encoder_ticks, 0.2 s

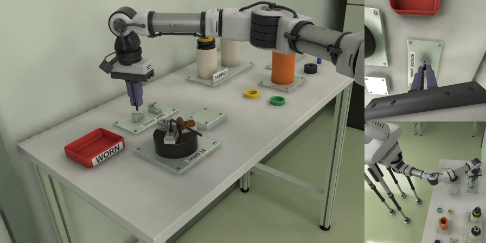R joints 6 92 -88 56 -90 93 -75, 860 248 63, 1 -1 -100, 82 57 0, 9. Torso joints 595. Base. Camera -34 590 503, 77 -42 -48, -51 -86 -8
2119,3092,1050,2690,1019,3107,1199,9,595,0,0,2048

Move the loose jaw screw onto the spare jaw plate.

2118,3079,1043,2692,1013,3093,1206,0,595,0,0,2048
